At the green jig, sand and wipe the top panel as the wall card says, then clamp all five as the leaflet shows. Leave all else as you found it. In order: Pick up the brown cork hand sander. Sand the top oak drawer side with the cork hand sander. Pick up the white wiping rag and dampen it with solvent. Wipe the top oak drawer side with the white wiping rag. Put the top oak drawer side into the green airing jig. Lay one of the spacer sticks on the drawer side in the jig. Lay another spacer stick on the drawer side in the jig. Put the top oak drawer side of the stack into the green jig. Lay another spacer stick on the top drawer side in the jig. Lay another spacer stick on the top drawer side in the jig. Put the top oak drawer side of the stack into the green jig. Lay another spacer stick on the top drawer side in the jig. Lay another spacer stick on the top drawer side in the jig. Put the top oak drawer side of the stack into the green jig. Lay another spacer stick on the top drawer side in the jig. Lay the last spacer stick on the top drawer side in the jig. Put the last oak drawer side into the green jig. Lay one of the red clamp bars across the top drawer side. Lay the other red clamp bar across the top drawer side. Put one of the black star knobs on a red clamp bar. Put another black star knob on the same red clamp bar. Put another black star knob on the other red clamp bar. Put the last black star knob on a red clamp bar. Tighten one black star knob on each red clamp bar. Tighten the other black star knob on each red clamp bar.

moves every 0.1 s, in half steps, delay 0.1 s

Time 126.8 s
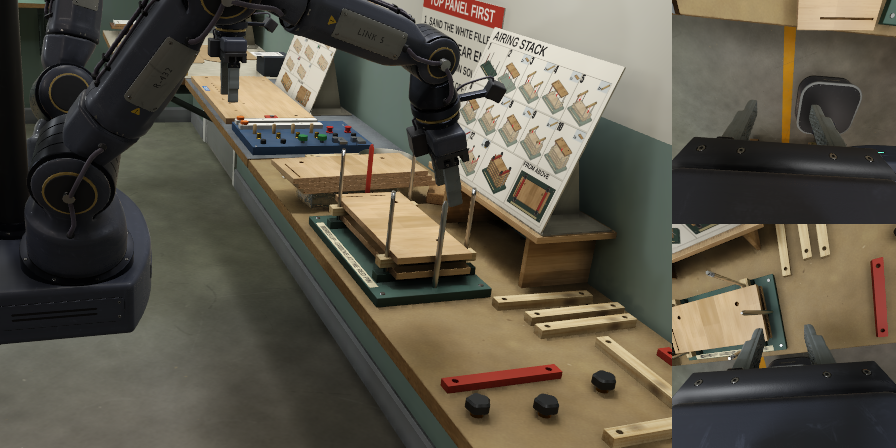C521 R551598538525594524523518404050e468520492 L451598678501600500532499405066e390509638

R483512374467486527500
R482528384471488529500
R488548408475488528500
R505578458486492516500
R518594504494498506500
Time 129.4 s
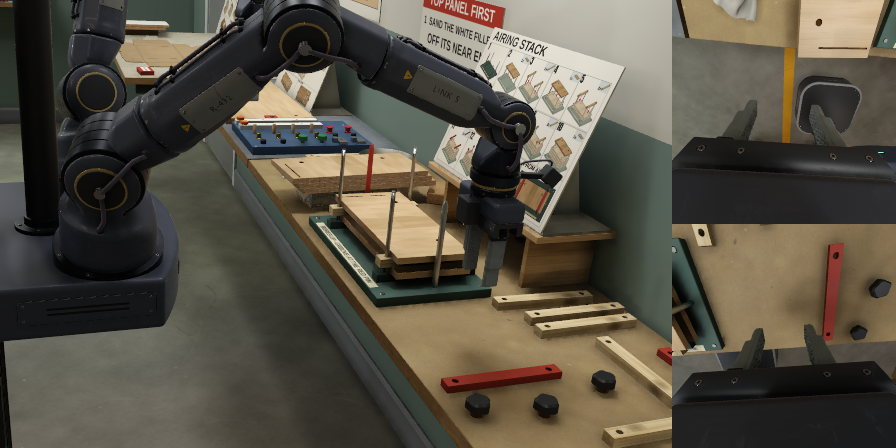C521 R568622523500600500533500406050e501533504 L466598687501600500532500405066e409509649

B564513500
B563512500
B559512500
B552511500
B543509500
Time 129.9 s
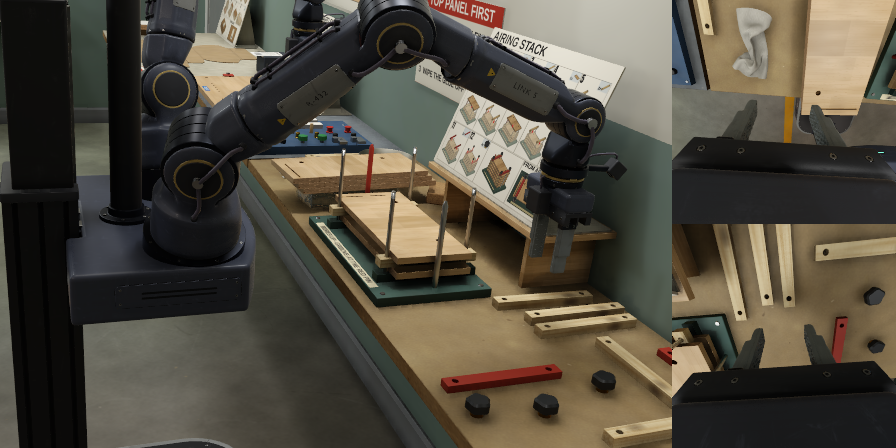C521 R594622538499600500533500406050e524533518 L493599702500600500532499405066e431509662

B531506500
B518503500
hold
hold
hold
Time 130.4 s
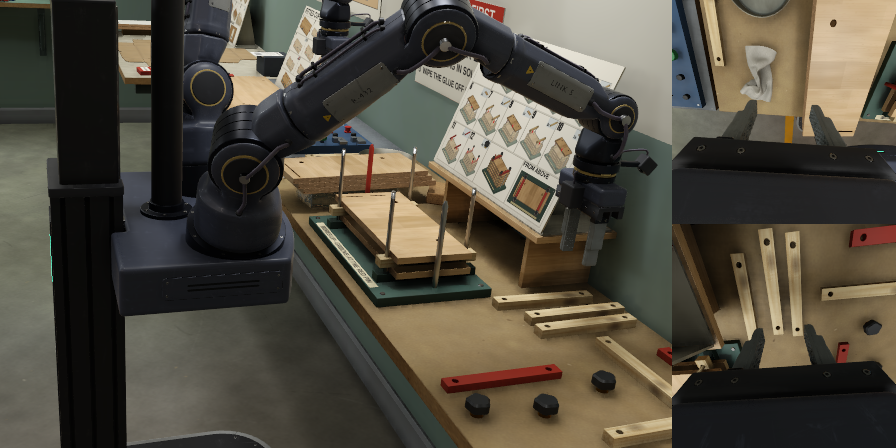C521 R606621545499600500533500406050e536533525 L504598709501600500532499405066e443509669

hold
hold
hold
hold
R496520504500500500483
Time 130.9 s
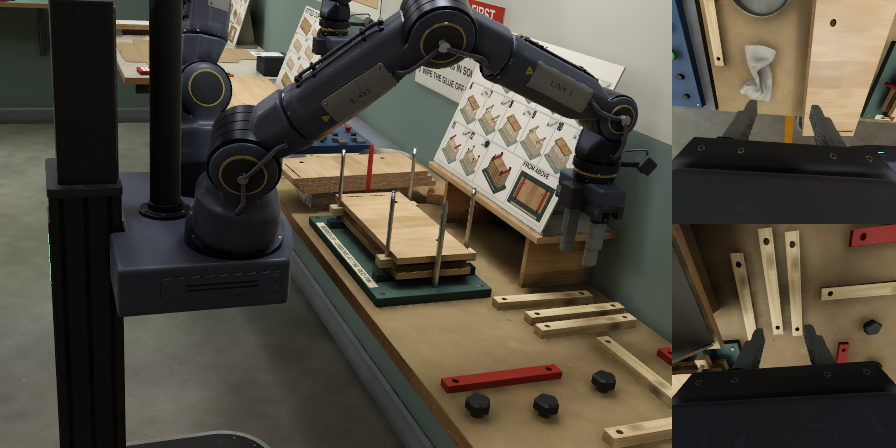C521 R606622545499600500533500406050e536533525 L504598709501600500532499405066e444509669

R494546508
R490572512
R488584514
R490584514500498498500
R492570510
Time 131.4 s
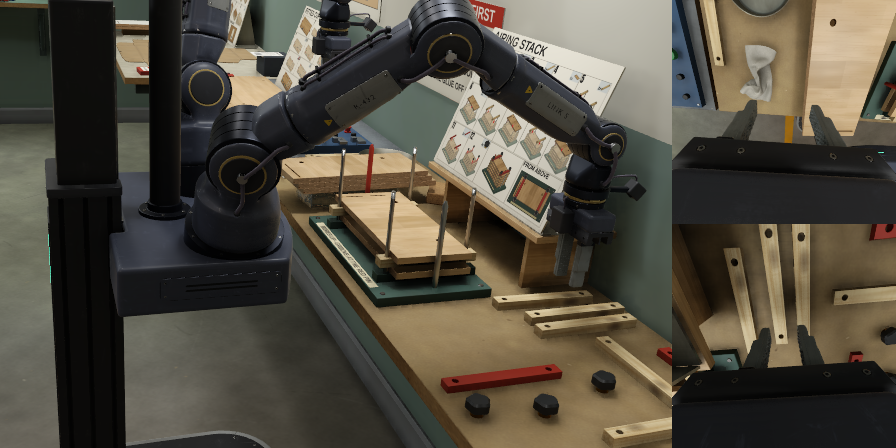C521 R604638548499600500533500406033e541539527 L504598709501600500532499405066e444509669

R494554506
R496538502
R498528500
R498520500500500500467
R500512500
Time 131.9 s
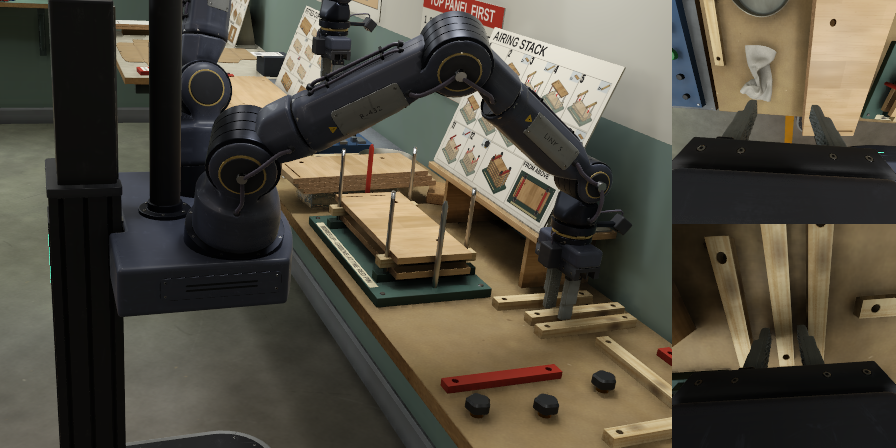C521 R603650549500600500533500406033e544544528 L504598709501600500532499405066e443509669

R500506500
hold
hold
hold
R498472500
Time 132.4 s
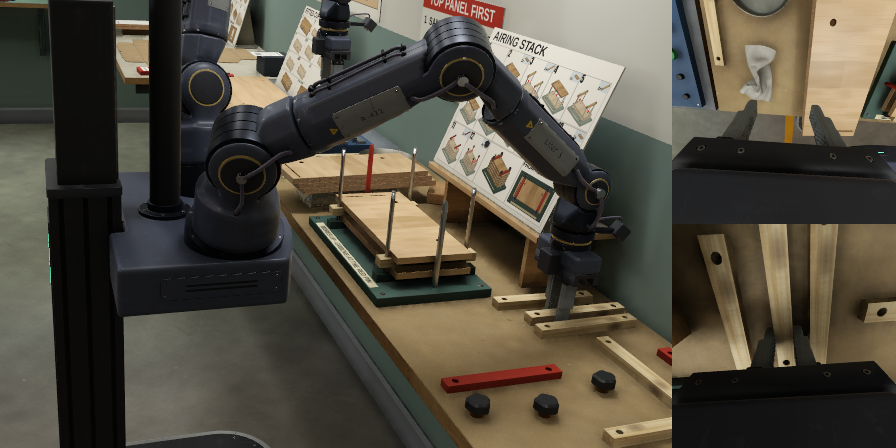C521 R603651549500600500533500406021e545545528 L504598709501600500532499405066e443509669

R496444498
R484414492
R468402481
R453392471502500498500
R443394465
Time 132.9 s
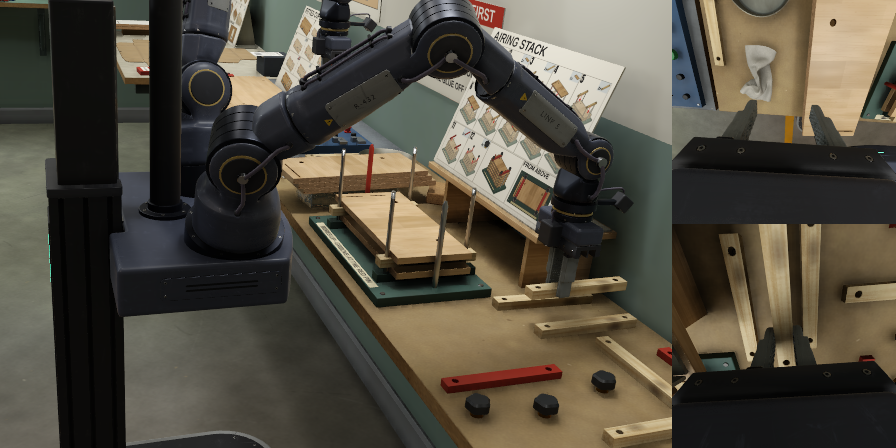C521 R599633547500600500534500406021e534531524 L504598709501600500532499405066e443509669

R437396465500502498500
R433398475
R426406497500500498500
R420416520
R417436552502500498500
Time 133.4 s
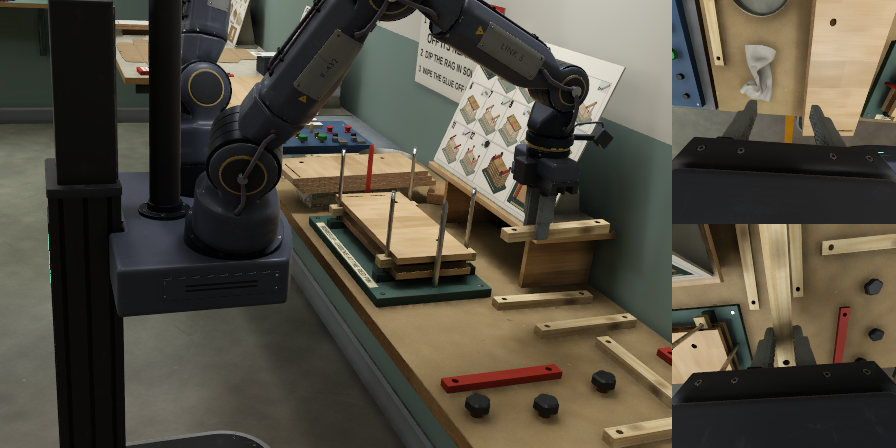C521 R582607542503600501533500406021e510515519 L504598709501600500532499405066e444509669

R418456576
R424476592
R428486601502500500500
R428492605502500498500
R428492603
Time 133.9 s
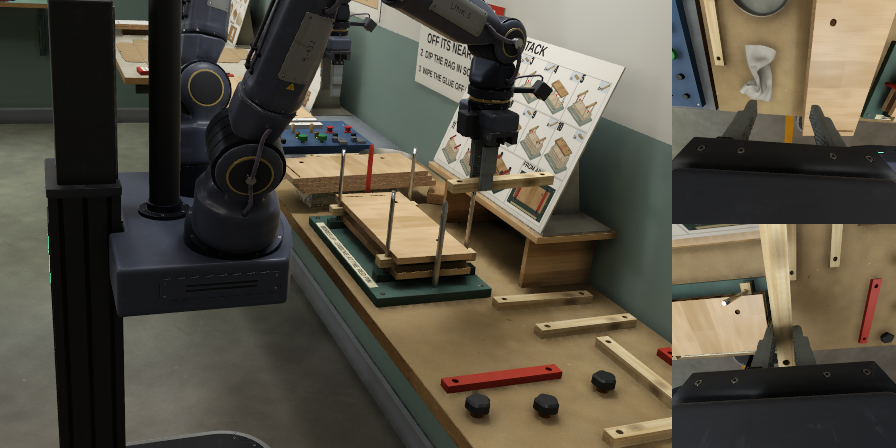C521 R564599561504600501533500406021e501510520 L504598709501600500532500405066e444509669

R430492601502500498500
R432492603
R432492603502500498500e519502530
R430492603
R432492597502500498500
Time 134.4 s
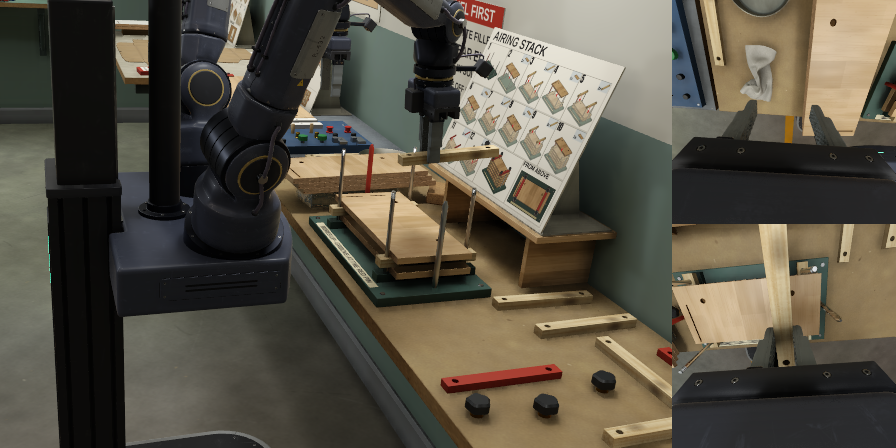C521 R546597588506600502533500405021e502509526 L504598709501600500532500405066e444509669

R440492587
R453494569
R465496547
R482496524
hold
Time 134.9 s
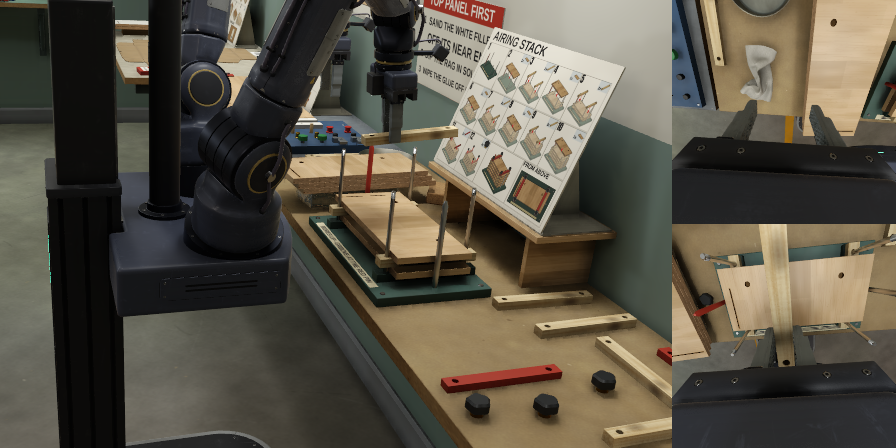C521 R532596609507600503533500405021e506510537 L504598709501600500532499405066e444509669

hold
R500498496500498498500
hold
hold
R498500498
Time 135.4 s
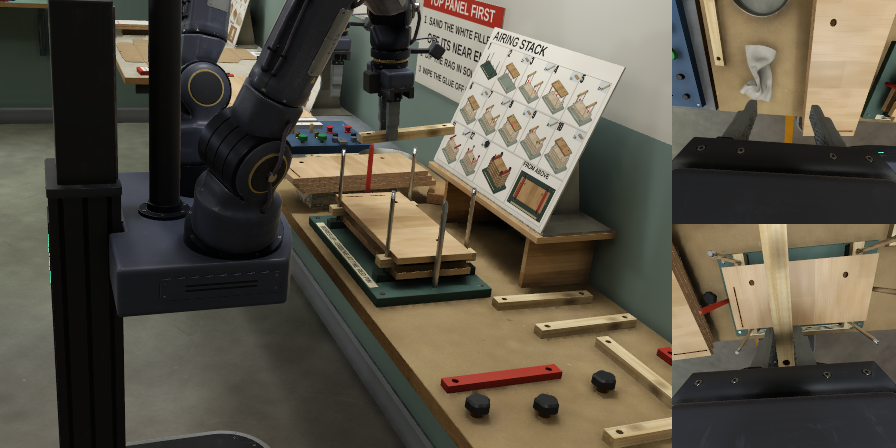C521 R532596610508600503533500406021e506509538 L504598709501600500532499405066e444509669

hold
R492502510500502502500
R481506532500502504500
R469512557498500506500
R458516581498500508500
R458522579498500508500
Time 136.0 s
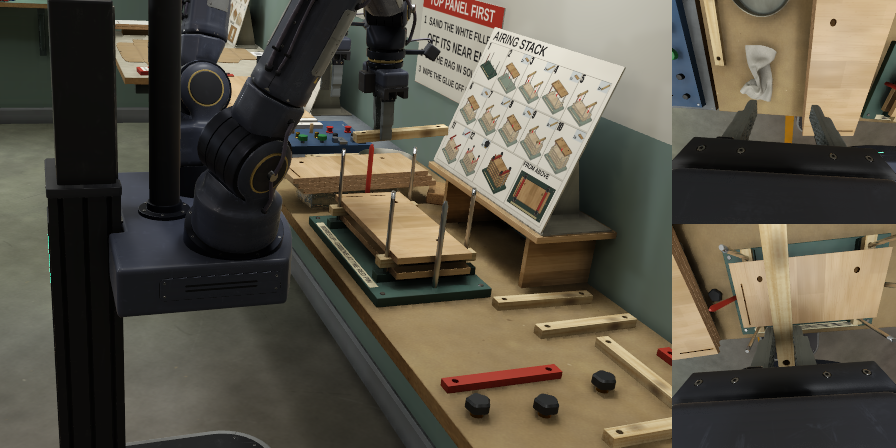C521 R527598618504600501533500406021e511512548 L504598709501600500532499405066e444509669

R467530559498502508500
R479532534
R492528512
R498524500
R500522496
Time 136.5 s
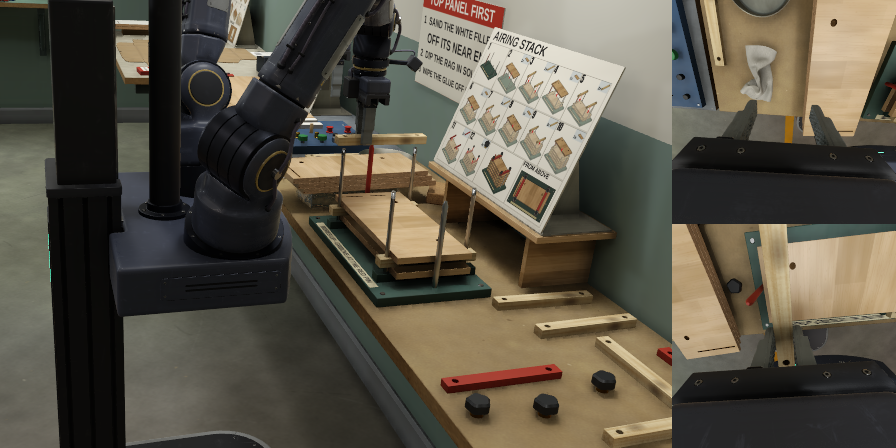C521 R521605630500600500532500405021e514515558 L504598709501600500532499405066e444509669

R500516496
hold
hold
hold
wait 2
R500500496
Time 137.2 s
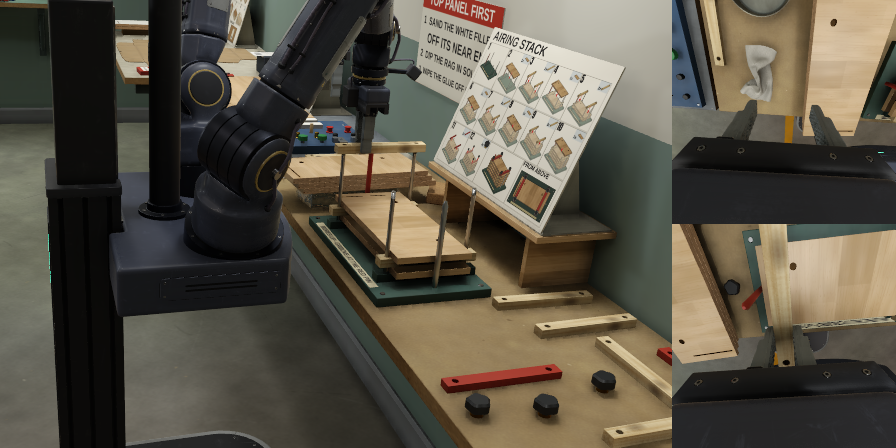C521 R522608630500600500532500405021e514516559 L504598709501600500532499405066e444509669

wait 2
R498500496500500500500
hold
R498502498
R500524498
R500550498
R498568498
R498574498e525524529
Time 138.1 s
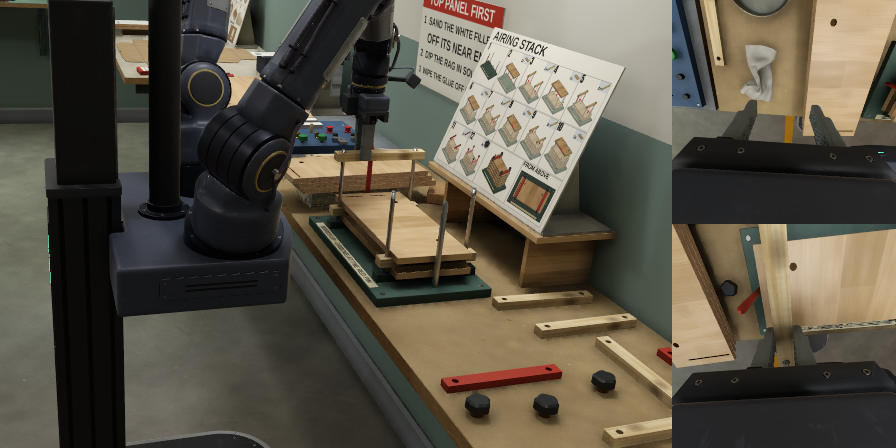C521 R522615629500600500532500405021e516518563 L504598709501600500532499405066e444509669

R498570496
R500560498
R498546498
R498532498500500500515
hold
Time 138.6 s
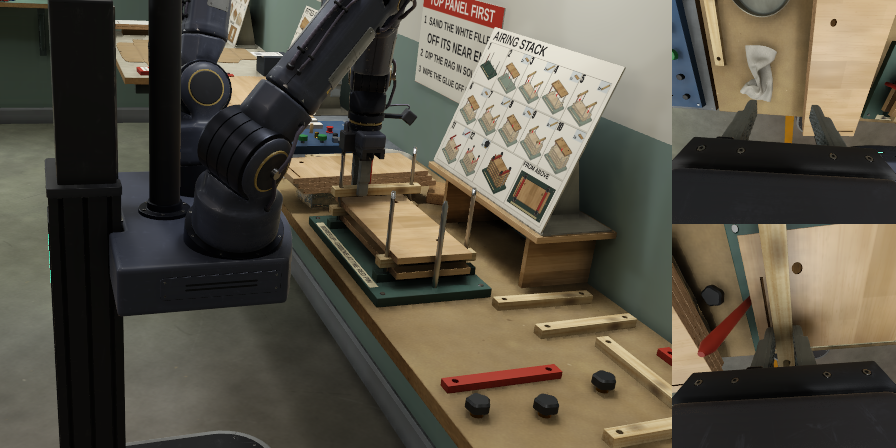C521 R522631629500600500532500405021e521523569 L504598709501600500532499405066e444509669

R500504496
hold
hold
hold
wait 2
R498472498
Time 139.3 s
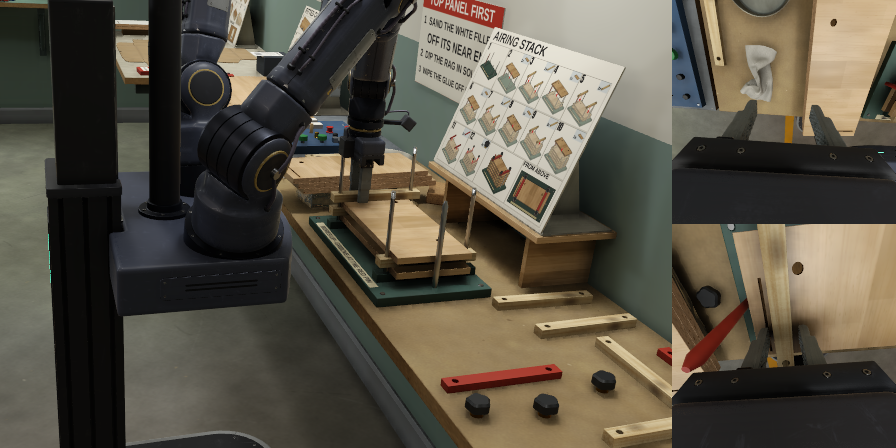C521 R522633629500600500532500405036e521523569 L504598709501600500532499405066e444509669

R498440498
R500408498
R500390498
R510384490
R524392478
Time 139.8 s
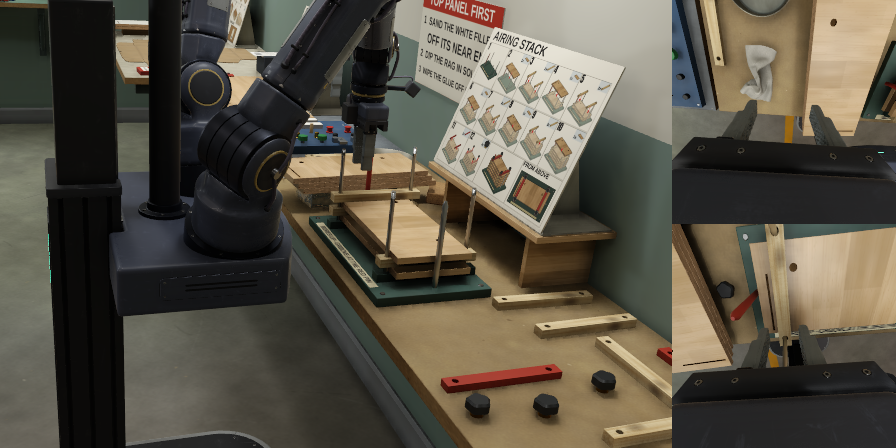C521 R522613629500600500532500405036e517518562 L504598709501600500532499405066e444509669

R557434453
R585470432
R602492418
R602496416e519508444
R598496420
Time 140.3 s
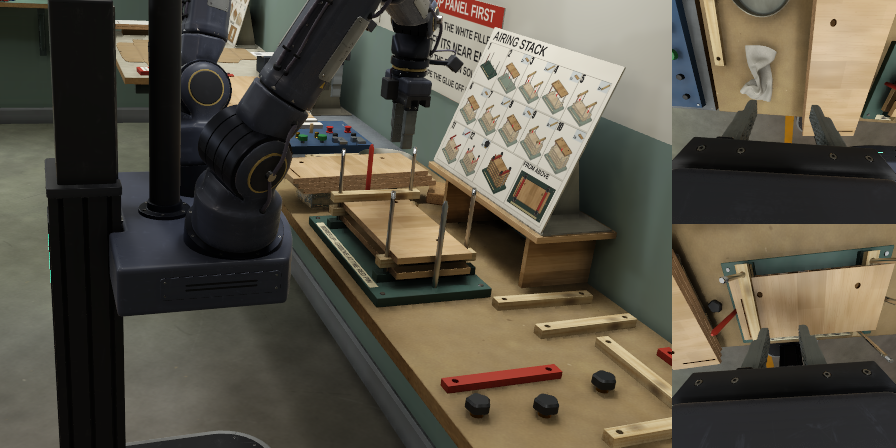C521 R541600615500600500532500405036e515514547 L504598709501600500532499405066e444509669

R600496420
R600498416
R596500416500500500514
R592508414
R588516410
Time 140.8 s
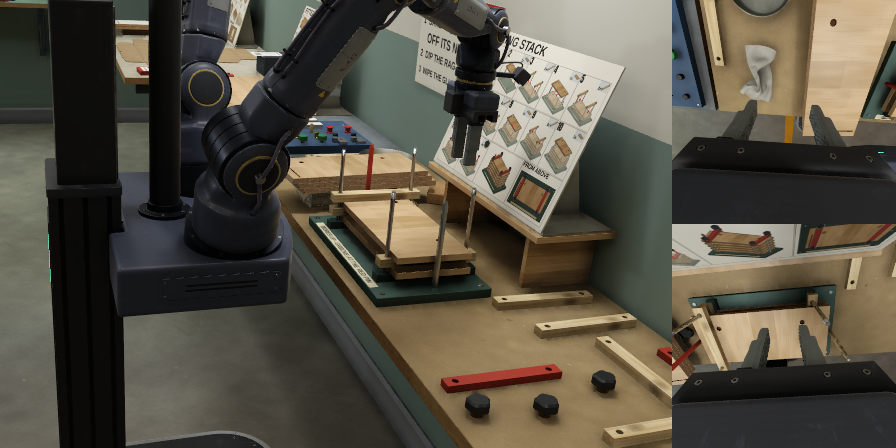C521 R567600593499600500532501405036e520517536 L504598709501600500532499405066e444509669

R580524406
R574530401
R566536399
R564542395
R562546397500500498500
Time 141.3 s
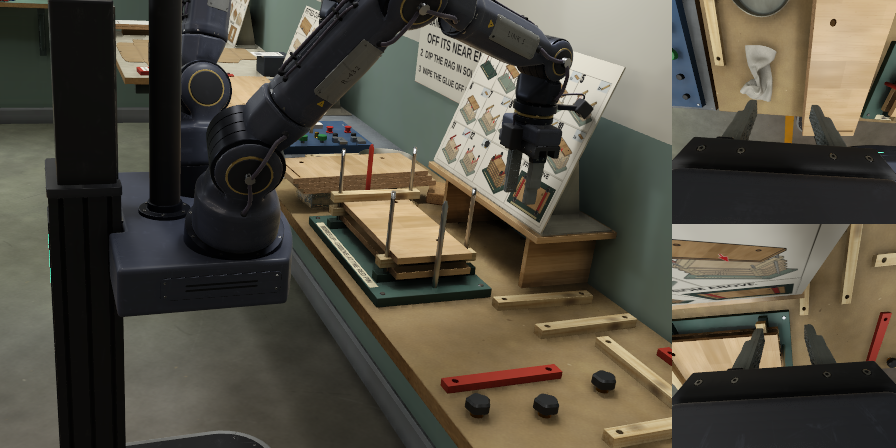C521 R587608568499600500532501405050e525522529 L504598709501600500532499405066e444509669

R558546399e531536467
R556544401e531540467
R552540411e531540473
R541530429
R529520449
